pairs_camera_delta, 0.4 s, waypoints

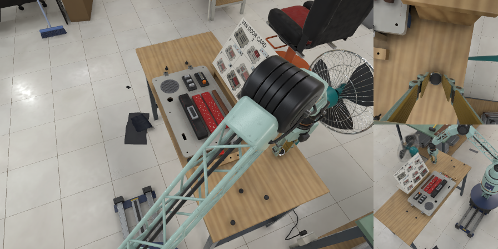R 459 121 1132, 0 57 82, 93 -30 21, 46. Base. Camera 1036, 0 -57 -82

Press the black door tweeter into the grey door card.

position x=-2 y=-17 z=-21 grip=-11 | base forward=+0 left=+0 turn_left=+0.0
